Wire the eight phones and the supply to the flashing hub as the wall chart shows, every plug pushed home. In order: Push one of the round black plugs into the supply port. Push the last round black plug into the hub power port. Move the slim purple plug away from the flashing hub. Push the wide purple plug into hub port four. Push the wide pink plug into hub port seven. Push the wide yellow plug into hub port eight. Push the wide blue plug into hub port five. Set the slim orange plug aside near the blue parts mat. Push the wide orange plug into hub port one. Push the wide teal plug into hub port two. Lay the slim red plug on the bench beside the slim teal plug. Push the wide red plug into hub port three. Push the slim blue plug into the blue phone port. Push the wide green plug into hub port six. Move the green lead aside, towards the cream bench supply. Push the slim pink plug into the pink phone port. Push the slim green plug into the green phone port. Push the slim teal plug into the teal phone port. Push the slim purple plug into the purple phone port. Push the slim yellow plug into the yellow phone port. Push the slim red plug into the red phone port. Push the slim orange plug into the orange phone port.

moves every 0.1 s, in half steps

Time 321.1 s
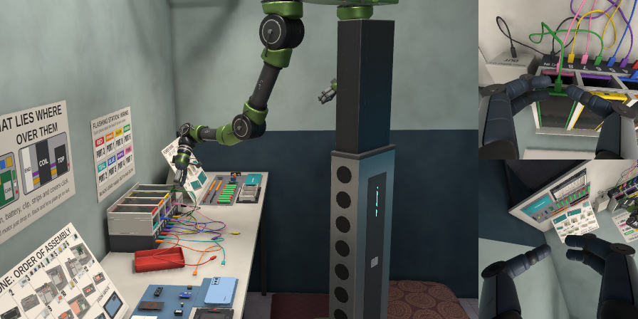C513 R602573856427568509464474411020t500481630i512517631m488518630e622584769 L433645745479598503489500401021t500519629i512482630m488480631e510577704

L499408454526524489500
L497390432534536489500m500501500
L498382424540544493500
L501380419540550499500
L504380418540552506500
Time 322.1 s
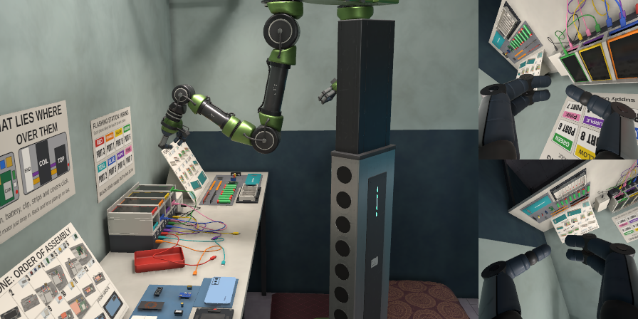C513 R602573856427568509464474411020t500481630i512517631m488518630e622584769 L435593715496580560429540442020t500519629i512482630m488482631e524584680

L518388418528544538500
L517406430521536534500
L514428446515526527500
L509460469509516517500
L504484487
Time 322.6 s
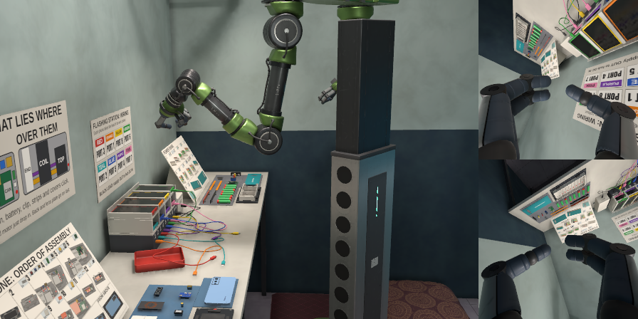C513 R602573856427568509464474411020t500481630i512517631m488518630e622584769 L438573702495569573409527468020t500519629i512482630m488482631e524584676

L501498496
hold
L502502499500500500500
hold
B499500506
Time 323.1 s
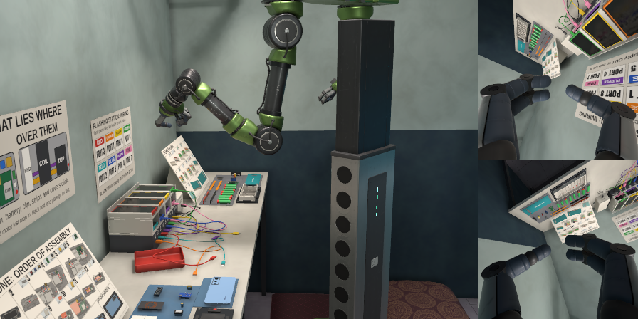C513 R602573856427568509464474411020t500481630i512517631m488518630e622584769 L438573701495568573408526469020t500519629i512482630m488482631e524584676

B498501517
L501500496 B497502530
B496503541
B495503551
B494504559
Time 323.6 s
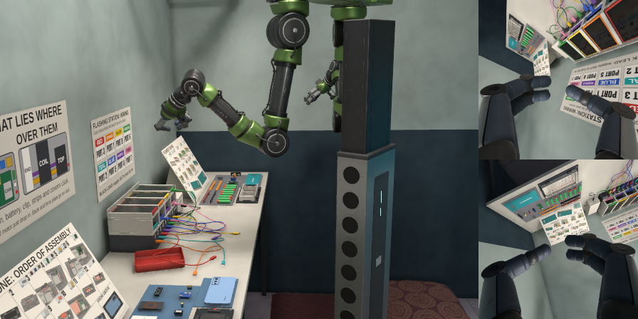C513 R580573853427568499477474406020t500481630i512517631m488518630e614584770 L440573676484568572414526456020t500519629i512482630m488482631e528584665

B494504566
B493504572
L502502499 B492504575
B492505576
B493505576
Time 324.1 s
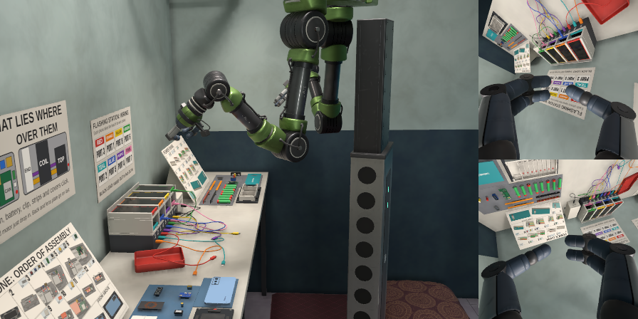C513 R540573839430568478504474404020t500481630i512517631m488518630e596584769 L455573631465568565429526434020t500519629i512482630m488482631e542584645

B493504573
B493504568
B494504561
B495503553
B496502543
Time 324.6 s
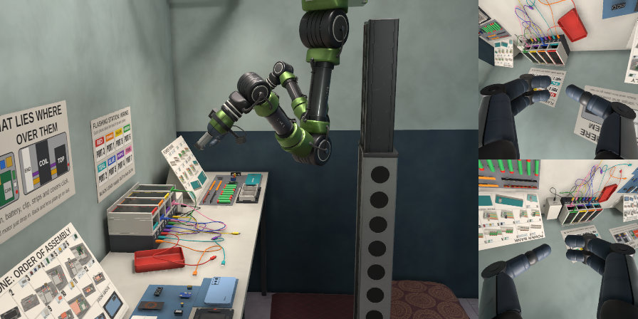C513 R511573819437568463526474407020t500481630i512517631m488518630e581584763 L476573597451568555446526420020t500519629i512482630m488482631e558584630

B497502532
B498502520
B499501510
B502504510
B507512522
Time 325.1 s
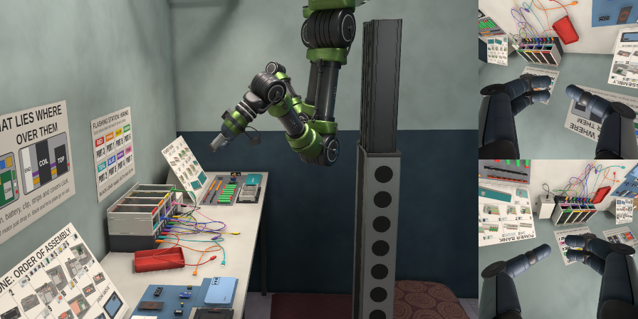C513 R502572812439568458533473409020t500481630i512517631m488518630e576584761 L483572588447568551452526416020t500519629i512482630m488482631e563584626

B511521539
B514528553
B516532562
B517535567
B517536567
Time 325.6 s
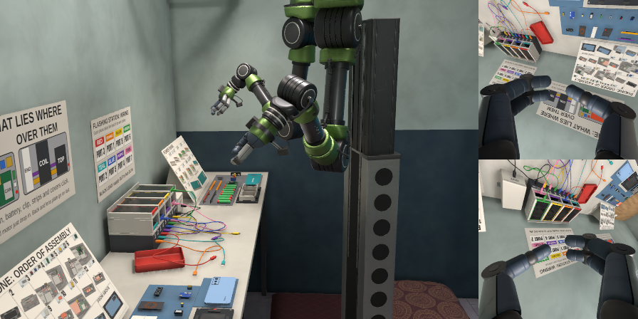C513 R468573771450568446552474419020t500481630i512517631m488518630e554585740 L499573547438568539472526408020t500519629i512482630m488482631e569584605

B516533563
B514528555
B511522543
B507514528
B503506512
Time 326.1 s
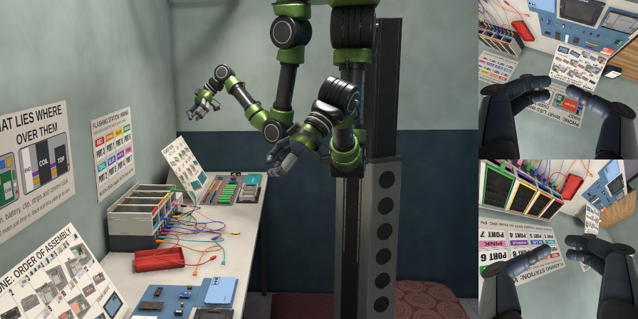C513 R451573737459568439564474428020t500481630i512517631m488518630e538584718 L517573521432568528487527404020t500519629i512482630m488482631e578584589

hold
hold
hold
hold
hold
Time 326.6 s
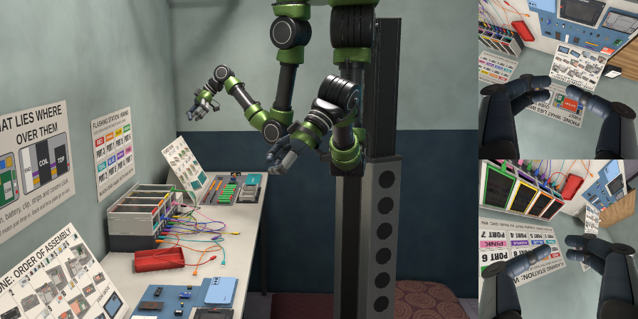C513 R451573739459568439564474428020t500481630i512517631m488518630e538584717 L517572523432568528487526404020t500519629i512482630m488482631e578584588

hold
hold
hold
hold
hold
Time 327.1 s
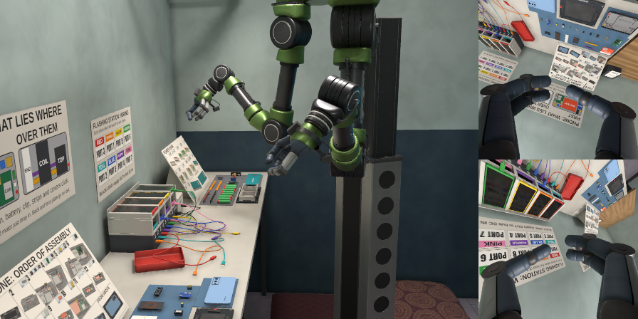C513 R451573738459568439564474428020t500481630i512517631m488518630e538584717 L517573522432568528487526404020t500519629i512482630m488482631e578584588

R502512501e497510503 L502512501e499510496
R502528499e497526503 L502528499e499526496
R502546499e498542501 L502548499e499542498
R502556501e500550500 L502558501e500550500
R502560501e500552500 L502560501e499552502
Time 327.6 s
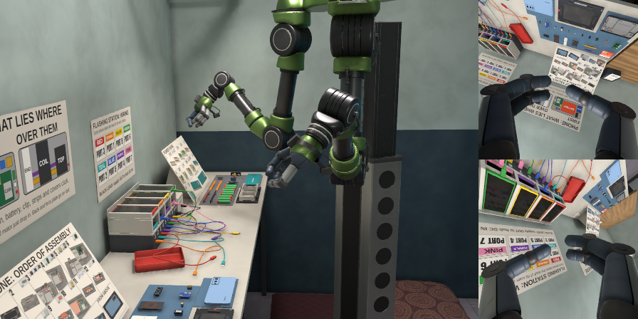C513 R451581738459568439564474428020t500481630i512517631m488518630e538591717 L517581522432568528487526404020t500519629i512482630m488482631e578591588

R501556502e498550501 L501554502e499550498
R501542502e492548506 L502540501e497548489
hold
hold
hold
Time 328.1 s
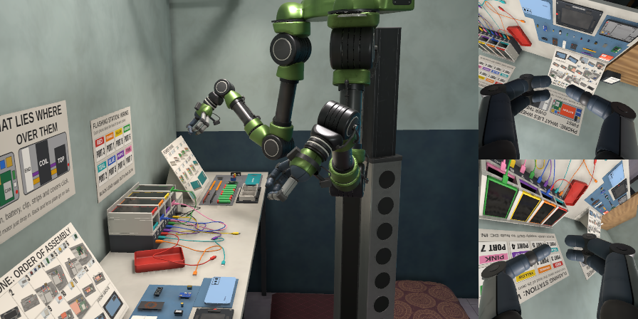C513 R451587738459568439564474428020t500481630i512517631m488518630e538599717 L517587522432568528487526404020t500519629i512482630m488482631e578599588

hold
hold
hold
R505522476501500496500
R509544450503498490500
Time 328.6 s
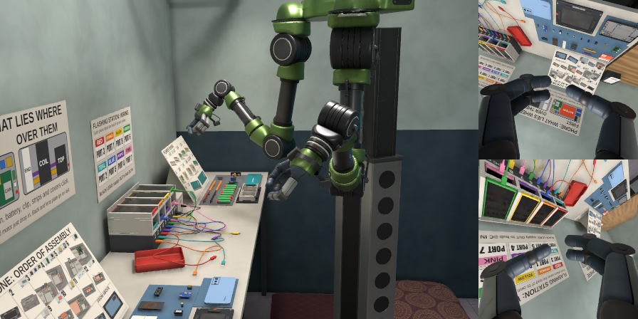C513 R451590736460569439564473428020t500481630i512517631m488518630e539599716 L517587522432568528487526404020t500519629i512482630m488482631e578599588

R513568420507496485500
R517582403509494484500
R522590392511492483500
R525592388513488483500
R526592391517486486500
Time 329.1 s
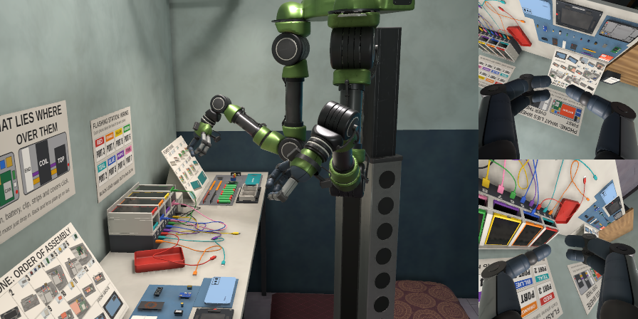C513 R455608713474578443565471430020t500481630i512517631m488518630e552600707 L517587522432568528487526404020t500519629i512482630m488482631e578599588

R528592392519482487500
R530592392522480490500
R533592391523478494500
R535592391522474496500
R537592392523470501500
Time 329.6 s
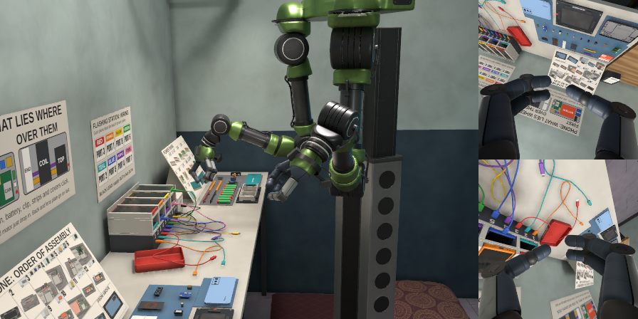C513 R462629688488588455574478437020t500481630i512517631m488518630e565599708 L517587522432568528487526404020t500519629i512482630m488482631e578599588

R538592393522468502500
R540594393521466506500
R542594394521464508500
R544596396520462510500
R544596396519460512500
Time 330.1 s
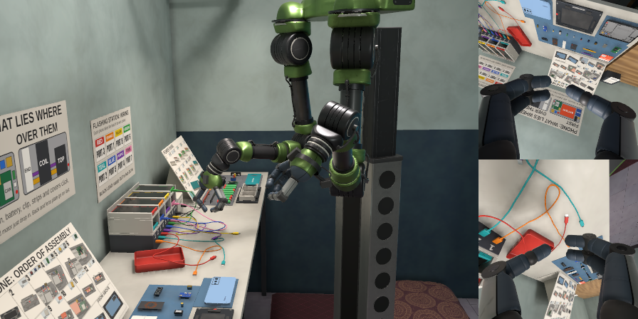C513 R471650664494595469590492457020t500481630i512517631m488518630e566598716 L517587522432568528487526404020t500519629i512482630m488482631e578599588

R545596399518458516500
R547596399516456517500
R547596406514458517500
R540580422511464514500
R529558446507474511500
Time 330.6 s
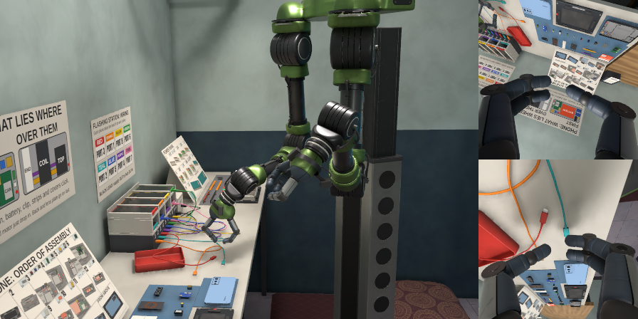C513 R481670644490597480599507487020t500481630i512517631m488518630e558599718 L517587522432568528487526404020t500519629i512482630m488482631e578599588

R518536468503484505500
R509520484501492502500
R504510493500496500500
hold
hold
hold
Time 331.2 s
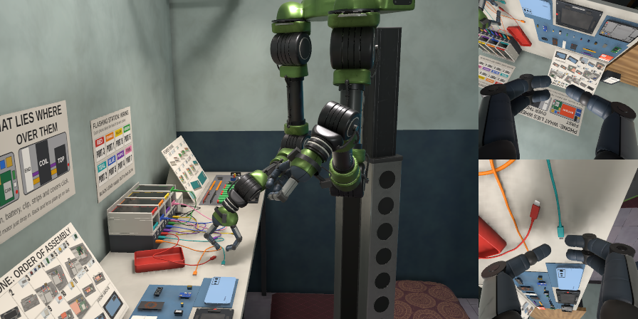C513 R483674640490597480599509493020t500481630i512517631m488518630e556600717 L517587522432568528487526404020t500519629i512482630m488482631e578599588

hold
R502518501
R502536499
R501548496499500502500
R501548496
R501540498
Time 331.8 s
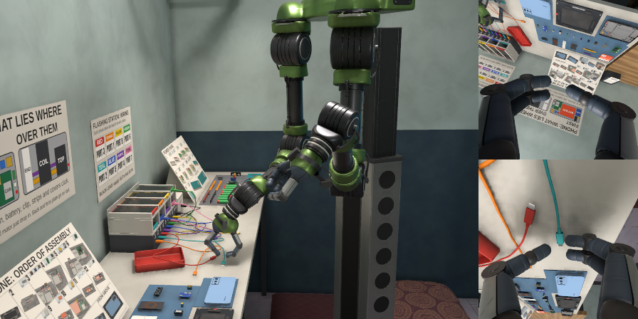C513 R482681640489597480599510493020t500481630i512517631m488518630e555600715 L517587522432568528487526404020t500519629i512482630m488482631e578599588

R502530501
R501522502
R501516502
hold
hold
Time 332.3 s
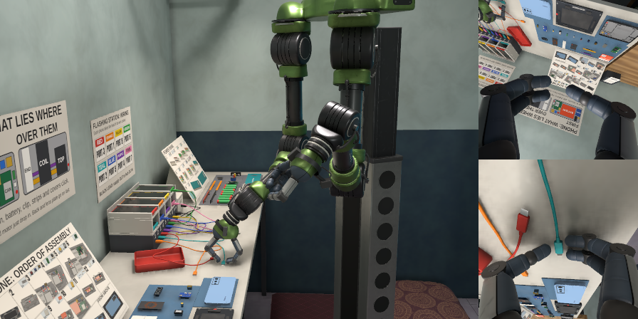C513 R483685640489597480599510493019t500481630i512517630m488518630e554600713 L517587522432568528487526404020t500519629i512482630m488482631e578599588

hold
hold
Ri500501501
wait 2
R499502502i500502501
Rt500505500i500497501m500496500
Ri500496500m500495500
Rt500505500i500495500m500495500
Rt500505500i500495500m500495500
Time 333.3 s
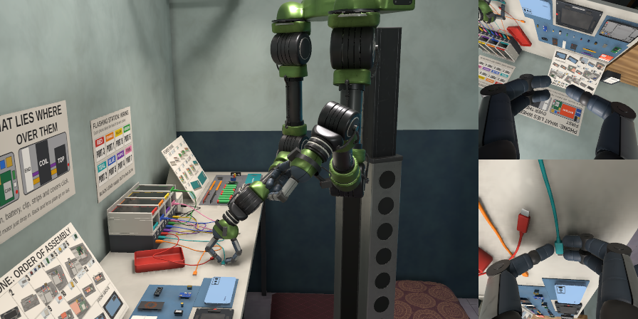C513 R482686640489597480599510493010t500486630i512514630m488513631e554600713 L517587522432568528487526404020t500519629i512482630m488482631e578599588

Rt500505500i500495500m500495500
Rt500505500i500495500m500495500
Rt500502498i500499499m500498499
Rt500503497i500498498m500498498
hold
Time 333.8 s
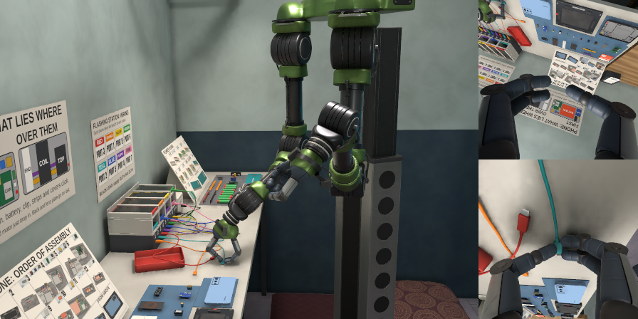C513 R482685640489597480599510493004t500490628i512511630m488511631e554600713 L517587522432568528487526404020t500519629i512482630m488482631e578599588

Rt500504498i500496498m500496498
Rt500504499i500496499
hold
R501502502t500505498i500495498m500495498
R501498502m500494497
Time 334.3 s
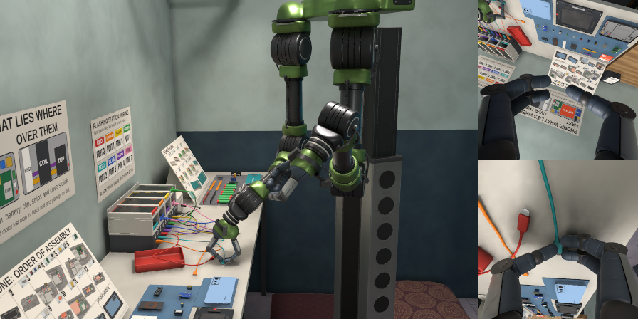C513 R482685640489597480599510493004t500491629i512511631m488511631e554600713 L517587522432568528487526404020t500519629i512482630m488482631e578599588

R501490504t500506497i500494497
R502476509t500507496
R500462506500504500500m500494497
R488432484500514500500t500508495i500494497
R473404458500528500500i500493496m500493496
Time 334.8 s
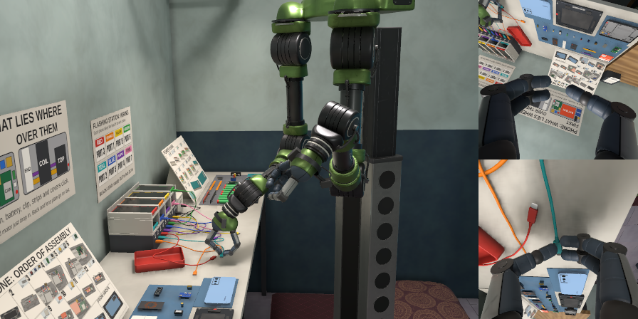C513 R481676639488597481599510488004t500490629i512511631m488511631e555600715 L517587522432568528487526404020t500519629i512482630m488482631e578599588

R449384455498546499500t500509494
R428384474500562500500
R404398513500580500500t500510493i500492496m500492496
R385424549501592498500
R379454591501600498500t500511492m500491495
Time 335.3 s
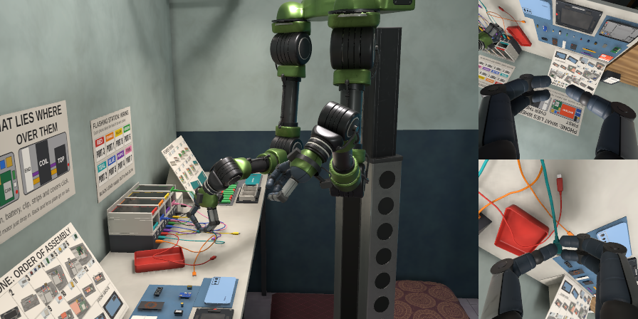C513 R461653639480597489577509437003t500490629i512511631m488510631e544600702 L517588522432568528487526404020t500519629i512482630m488482631e578599588

R384480616500602500500
R405498614503592503500t500512492i500491495m500490495
R425504597505578504500
R435518583505566504500t500513491i500490494m500490494
R435532579502562501500
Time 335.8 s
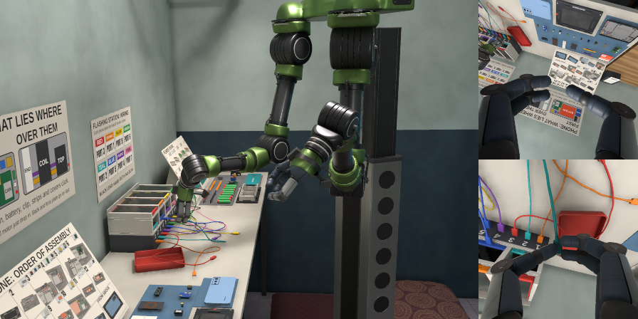C513 R442654661476597504524510404003t500490629i512511631m488511631e531597693 L517587522432568528487526404020t500519629i512482630m488482631e578599588

R433548578500558500500t500514490i500489494m500489494
R435556572501552498500
R449550558500540500500t500515489i500488493m500488493
R465538542498528499500
R482524526498516499500t500516488m500487493
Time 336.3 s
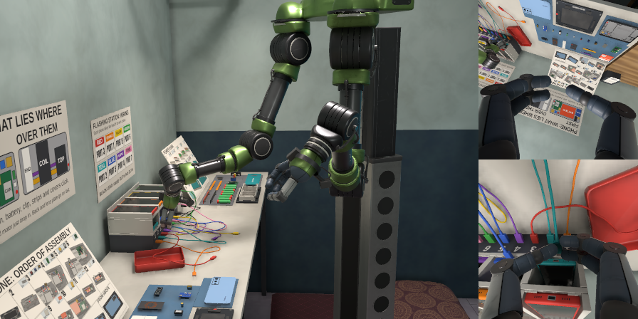C513 R430664675480597511491509401003t500490629i512511631m488511631e515592690 L517587522432568528487526404020t500519629i512482630m488482631e578599588

R491514516
hold
hold
hold
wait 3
R502502501499502502500
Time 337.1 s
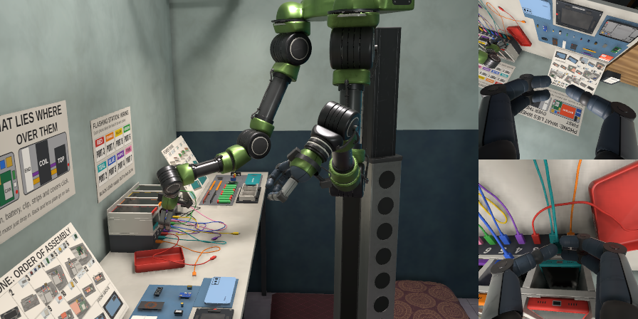C513 R429665676480597511490509401003t500490629i512511631m488511631e513591690 L517587522432568528487526404020t500519629i512482630m488482631e578599588

hold
hold
R501502502500500500500t500517487i500487492m500487492
hold
R499500502
hold
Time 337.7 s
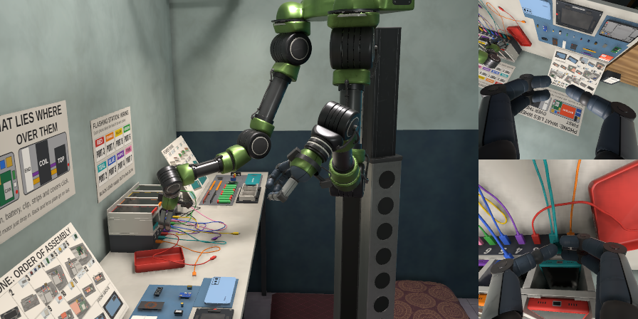C513 R429665676480597511489509401003t500490629i512511631m488511631e513591690 L517587522432568528487526404020t500519629i512482630m488482631e578599588

R499500502
R499500502
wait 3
R491502503
R481504507
R477502508
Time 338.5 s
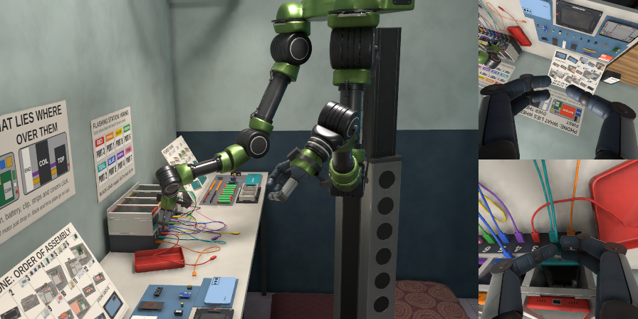C513 R427665676480597511489509401003t500490629i512511631m488511631e511590689 L517587522432568528487526404020t500519629i512482630m488482631e578599588

R480502504
R484502504
R489500503
R491500503
R493500502
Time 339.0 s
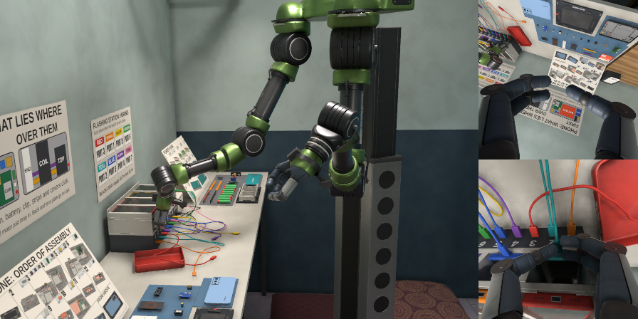C513 R424665677480597511489509401003t500490629i512511631m488511631e508588688 L517587522432568528487526404020t500519629i512482630m488482631e578599588

R491500503
R489500503
hold
hold
hold
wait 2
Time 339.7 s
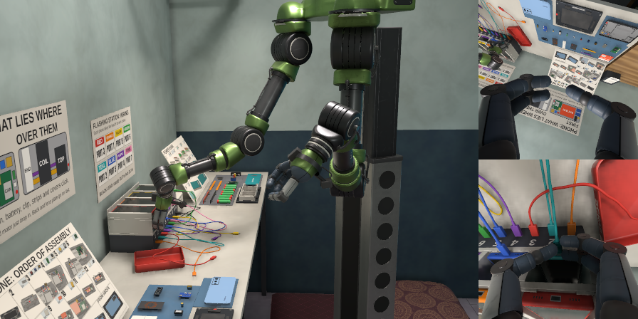C513 R423665677481597511489509401003t500491629i512511631m488511631e507588688 L517587522432568528487526404020t500519629i512482630m488482631e578599588

R487498502
R482498503
hold
hold
R491498502
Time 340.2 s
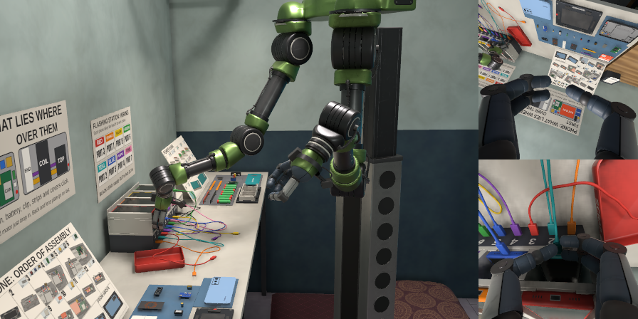C513 R423665677481597511490509401003t500491629i512511631m488511631e506587688 L517587522432568528487526404020t500519629i512482630m488482631e578599588

R495498503
R498498501
hold
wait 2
Rt500509494i500493496m500493496
Rt500500499i500499500m500499500
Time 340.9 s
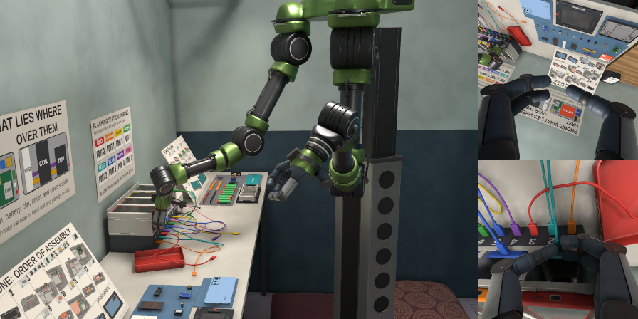C513 R423665677480597511490509401004t500490629i512511631m488511631e507588688 L517587522432568528487526404020t500519629i512482630m488482631e578599588

Rt500498500i500502500m500502500
Rt500497500i500503500m500503500
Rt500496500i500505500m500505500
Rt500494500i500505500m500507500
R496500501m500507500
Rm500507501
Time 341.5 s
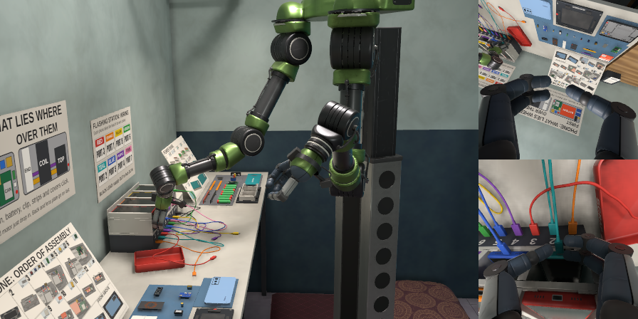C513 R423665677480597511489509401015t500484629i512516631m488514630e507588688 L517587522432568528487526404020t500519629i512482630m488482631e578599588

Rt500498501m500507501
hold
R501502498493500502500
R507504498486500506500m500506502
R511508499481500507500m500506502
R508510500
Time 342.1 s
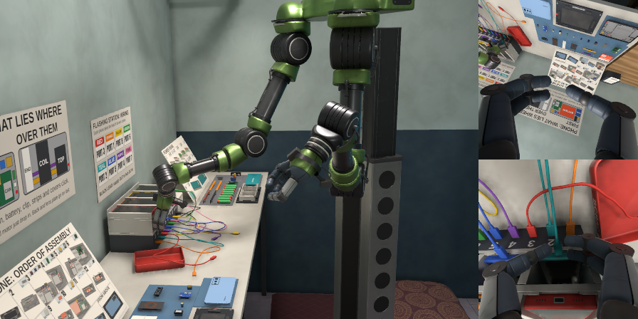C513 R423666677477597505490502401019t500482630i512517631m488520631e511590691 L517587522432568528487526404020t500519629i512482630m488482631e578599588

R506510502m500499500
Rm500496500
hold
R501502502
Rt500505500i500495500m500494500
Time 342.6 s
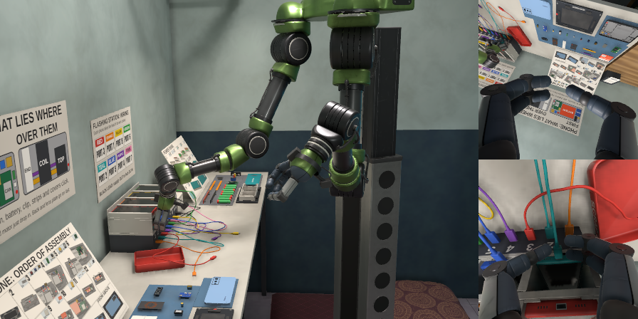C513 R424667677477597502490500401018t500482630i512517631m488517631e512591691 L517587522432568528487526404020t500519629i512482630m488482631e578599588

hold
Rt500505500i500495500m500494500
Ri500495500m500494500
Rt500500499i500495500m500499499
Ri500495500
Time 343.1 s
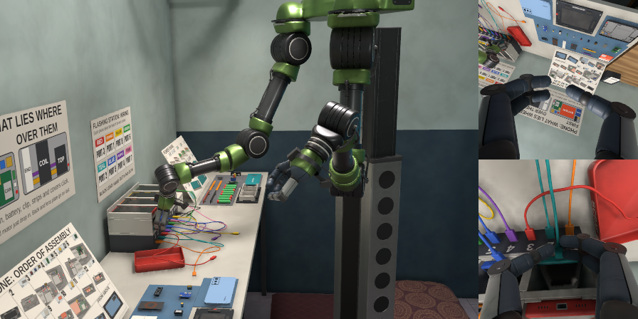C513 R424667677477597502490500401008t500486630i512510631m488513632e512591691 L517587522432568528487526404020t500519629i512482630m488482631e578599588

Rt500500499i500497499
Rt500508496i500496497m500493497
Rt500514491i500492494m500488494
R499500502499500498500t500518487i500488492m500485491
R498500501
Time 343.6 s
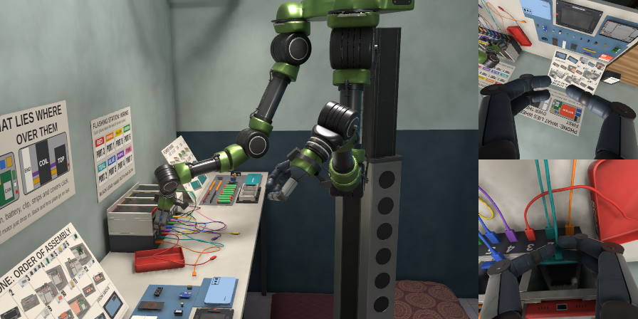C513 R424667677477597502490500401005t500488628i512508630m488512631e512591691 L517587522432568528487526404020t500519629i512482630m488482631e578599588

R495502503499500496500t500516489
R491502503i500489493
R486502504m500486492
R482500503
R480500502
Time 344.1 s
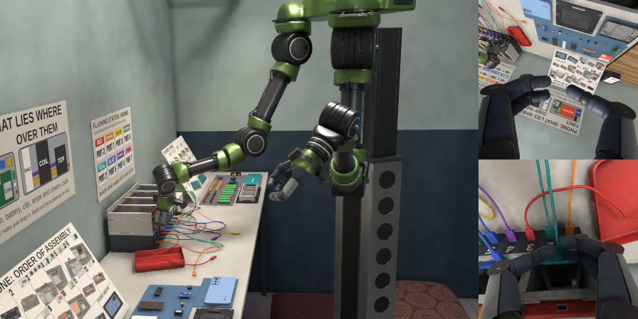C513 R424667677480598502490500401004t500489628i512508629m488512630e509590691 L518587522432568528487526404020t500519629i512482630m488482631e578599588

R479500502
R482502505
hold
hold
R489500503
R496500501
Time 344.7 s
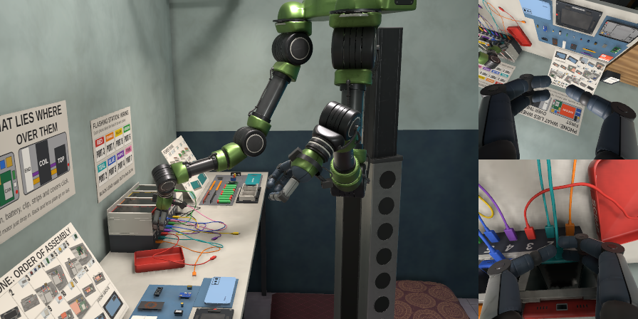C513 R423667677479598502490500401004t500489627i512508629m488512630e509589691 L518587522432568528487526404020t500519629i512482630m488482631e578599588

R499500502
hold
hold
hold
R498502501t500514491i500489494
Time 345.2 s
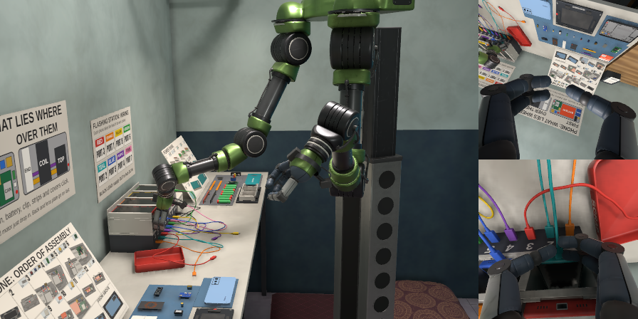C513 R423667677479598502490500401004t500489627i512508629m488512630e510590691 L517587522432568528487526404020t500519629i512482630m488482631e578599588

Rt500510494i500493496m500490495
Rt500500499i500502499m500499498
Rt500493502i500509501m500505500
Rt500492502i500509501m500506500
Rt500493502i500508501
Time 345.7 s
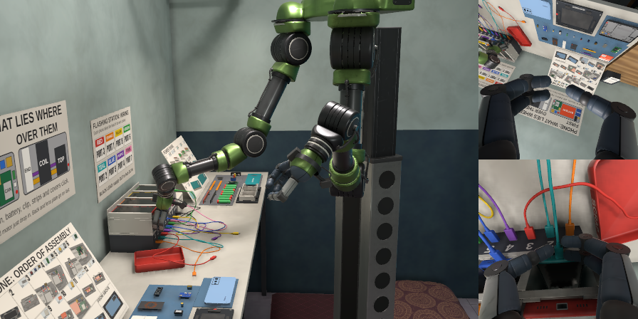C513 R423667677479598502490500401014t500484629i512514630m488514630e509590691 L517587522432568528487526404020t500519629i512482630m488482631e578599588

Rt500497501i500503501m500505501
R500500500m500505501
R500498500t500501500
R505486497m500504501
R511474497
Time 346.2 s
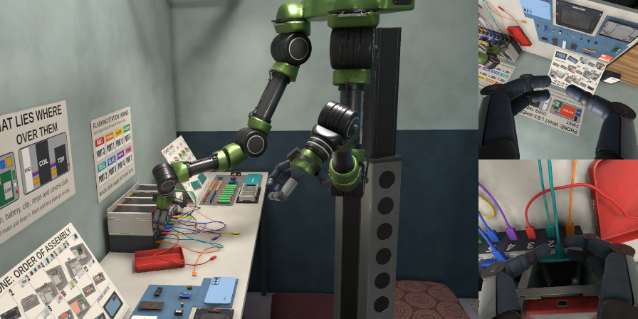C513 R423665677479598502490500401020t500481629i512518631m488519631e510590691 L517587522432568528487526404020t500519629i512482630m488482631e578599588

R516460496
R523452501t500499500m500500501
R541448508501488502500m500498500
R568448518503474505500
R596454529504458507500
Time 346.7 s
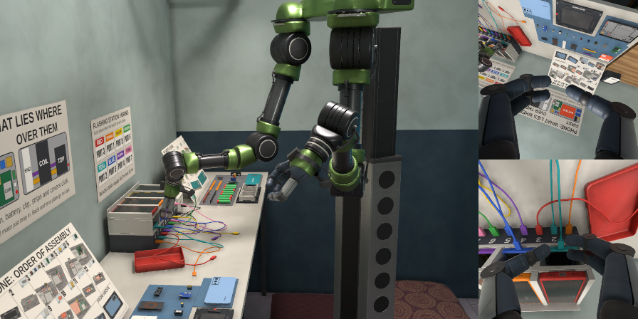C513 R432654678477597501499500400021t500481629i512518631m488519631e521595695 L517588522432568528487526404020t500519629i512482630m488482631e578599588

R614464536506450508500
R624488546507442504500
R623512549510438503500
R614540551510436501500
R603564552510438501500
